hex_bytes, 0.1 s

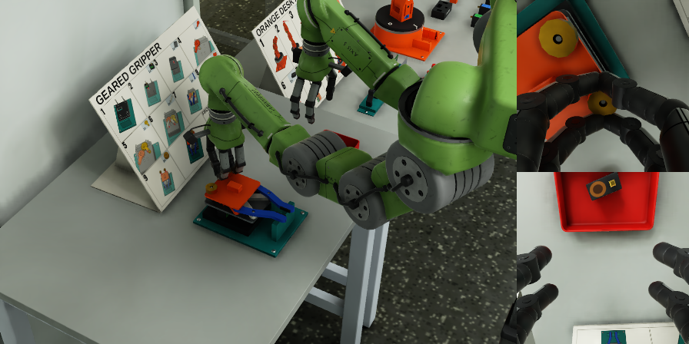R 121 1139 1489, 0 100 0, -48 0 -88, 80, tips 18 -48 147, 18 48 147, -18 48 147, -18 -48 147. L -76 1193 1325, 1 100 0, -46 1 89, 0, tips 19 1 145, 18 -7 145, -18 -3 145, -18 5 146. Base. Camera 2130, 0 67 74, 100 0 0

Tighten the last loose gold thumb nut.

8008008008008008005D08008008008008008008008008008008008007FC80A8037FC7E2AB9FFF800800800800800800800800800800800800800800800
